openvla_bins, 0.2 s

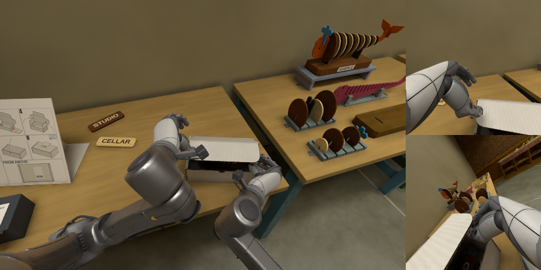R 179 77 653, -8 -42 90, 99 -13 3, 0, tips 17 40 135, 25 56 136, 6 55 134, -11 57 131. L -42 4 568, 36 17 92, 40 86 -32, 62, tips 12 -11 134, 26 -90 135, 7 -90 135, -11 -44 71. Base. Head 8 46. Camera 639, 0 -69 -72

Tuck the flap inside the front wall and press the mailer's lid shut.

128 128 128 128 128 128 0 128 129 127 128 127 128 128 128 128 128 128 128 151 125 129 120 122 154 153 128 128 128 128 128 128 128 128 128 128 128 128 128 128 128 128 128
